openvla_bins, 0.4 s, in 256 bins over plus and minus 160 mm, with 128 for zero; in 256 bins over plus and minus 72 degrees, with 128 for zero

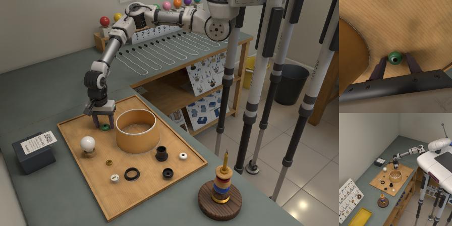R -279 53 1138, 2 79 61, -100 -4 8, 54. Base. Camera 762, -3 -79 -61

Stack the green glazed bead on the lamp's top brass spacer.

128 131 130 128 128 128 125 128 128 128
